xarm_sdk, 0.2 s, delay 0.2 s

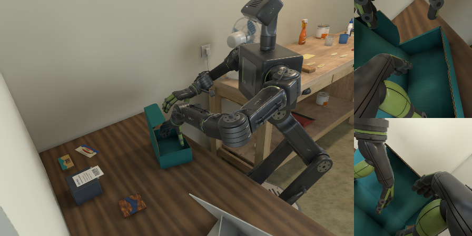R 453 -54 195, 55 14 -82, 76 34 56, 80, tips 15 -1 124, 21 94 125, 4 95 126, -13 95 122, -27 92 108. L 472 43 106, 0 -1 -100, -52 85 0, 96, tips 14 10 124, 21 -106 124, 4 -105 126, -12 -107 122, -28 -105 102. Base. Camera 520 1039 778, -6 -87 -49, -99 12 -10
right.set_servo_cartesian([453.0, -53.8, 194.8, 145.9, 4.6, 110.9])
right.set_gripper_position(711)
right.move_thumb(15.0, -0.9, 124.2)
right.move_index(21.0, 94.1, 125.2)
right.move_middle(4.4, 94.8, 125.7)
right.move_ring(-12.5, 95.0, 121.9)
right.move_little(-27.0, 91.9, 108.2)
left.set_servo_cartesian([471.8, 43.0, 106.2, -179.8, -0.4, -148.5])
left.set_gripper_position(850)
left.move_thumb(14.5, 10.5, 123.5)
left.move_index(21.0, -105.5, 124.3)
left.move_middle(3.7, -105.4, 126.2)
left.move_ring(-12.2, -106.6, 122.0)
left.move_little(-28.2, -104.5, 102.1)
base.move(0.0, 0.0, 0.0)

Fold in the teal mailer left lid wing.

right.set_servo_cartesian([453.4, -41.7, 156.7, 162.7, 5.7, 131.2])
right.set_gripper_position(709)
right.move_thumb(14.9, -0.8, 124.2)
right.move_index(21.0, 93.9, 125.2)
right.move_middle(3.8, 94.9, 125.5)
right.move_ring(-12.6, 95.3, 121.9)
right.move_little(-27.6, 96.0, 106.0)
left.set_servo_cartesian([416.6, 116.4, 118.7, -178.5, -4.3, -128.6])
left.move_thumb(15.5, 12.6, 123.1)
left.move_index(21.1, -106.3, 124.3)
left.move_middle(3.8, -105.8, 126.0)
left.move_ring(-12.2, -106.7, 121.9)
left.move_little(-28.2, -104.7, 102.2)
